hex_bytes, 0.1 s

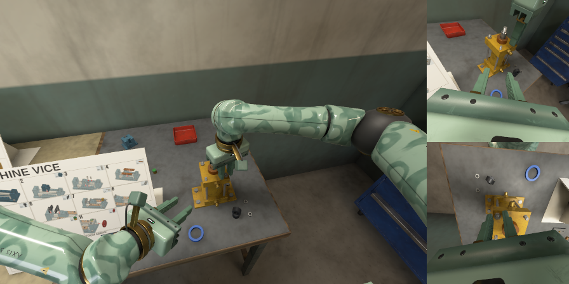R 38 454 339, -1 100 -1, -87 -2 -50, 21. L -85 446 226, 46 49 74, 85 0 -53, 36. Base. Head -13 44. Camera 621, 0 69 72, 100 0 0

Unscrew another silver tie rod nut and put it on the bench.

8008008007FD7F6ABCCEA800800800800800800ABA800800800800800
